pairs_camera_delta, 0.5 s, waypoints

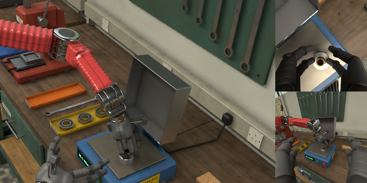R -152 170 1112, 43 -42 80, 89 35 -29, 126, tips 18 -74 147, 18 74 147, -18 74 147, -18 -74 147. L -16 202 1448, 29 78 56, -11 60 -79, 34, tips 18 25 147, 18 -25 147, -18 -24 147, -18 21 146. Camera 1124, 8 -83 -56

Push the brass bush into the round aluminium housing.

R: position x=+0 y=+0 z=+0 | L: position x=-1 y=-3 z=-2 rotation rx=-0.9 ry=+2.5 rz=-3.8 grip=-3 thumb thumb_x=+0 thumb_y=-2 thumb_z=+0 index index_x=+0 index_y=+1 index_z=+0 middle middle_x=+0 middle_y=+0 middle_z=+0 ring ring_x=+0 ring_y=+9 ring_z=+2
